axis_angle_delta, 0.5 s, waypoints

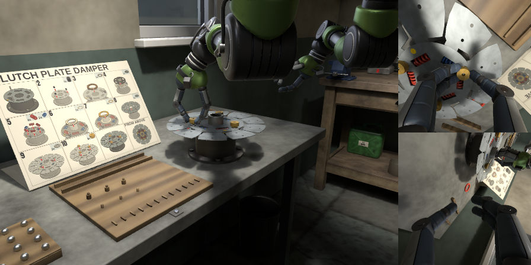R 430 -447 158, 50 70 -52, -2 61 80, 26, tips 0 -23 146, 12 21 147, -12 21 147. L 499 -54 107, -1 0 -100, 87 49 0, 14, tips 0 16 145, 12 -15 146, -12 -15 146. Base. Camera -85 558 347, 64 -70 -32, -74 -67 -1

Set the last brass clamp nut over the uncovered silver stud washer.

right position: 0.0 0.0 0.0; rotation: -0.88 -0.46 -0.10 0.2; thumb: 0.0 0.0 0.0; index: 0.0 0.0 0.0; middle: 0.0 -0.1 -0.1
left position: 0.0 -0.2 -0.1; rotation: 0.00 -0.01 -1.00 50.2; gripper: 0.0; thumb: 0.0 -1.1 -0.4; index: 0.0 1.1 -0.5; middle: 0.0 0.8 -0.3
